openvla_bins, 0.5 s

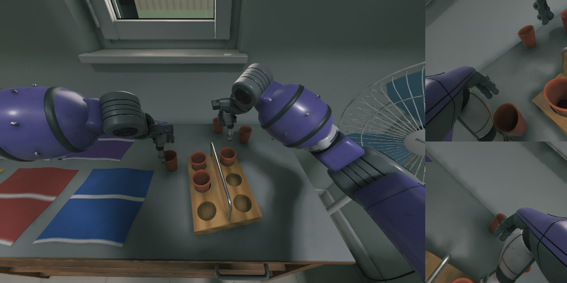R 49 -42 514, 0 75 67, -22 -65 73, 71, tips 15 4 124, 24 90 125, 6 90 125, -10 40 66. L -156 25 481, 0 74 67, -1 67 -74, 76, tips 15 -1 125, 23 -92 125, 6 -92 125, -10 -40 66. Base. Head 0 42. Camera 1248, 0 -74 -67

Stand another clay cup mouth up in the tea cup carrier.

121 87 180 128 125 125 202 128 128 128 128 128 128 128 128 128 128 128 128 128 128 128 128 128 128 203 128 128 128 128 128 128 128 128 128 128 128 128 128 128 128 128 128
